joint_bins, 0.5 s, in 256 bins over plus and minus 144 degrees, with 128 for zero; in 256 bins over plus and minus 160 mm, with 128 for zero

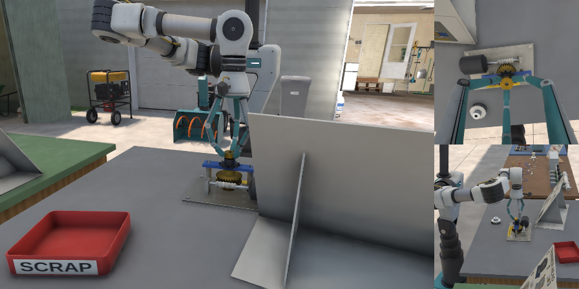R joints 113 18 -93 121 104 -84 -141, 450 73 109, 0 0 -100, -46 -89 0, 26, tips 0 -19 199, 17 9 199, -17 9 199. Torso joints 245. Base. Camera 1068 274 340, -89 -34 -31, -37 93 3

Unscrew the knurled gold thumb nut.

131 128 125 128 130 131 170 44 128 116 131 141 137 133 112 134 133 128 128 128 128
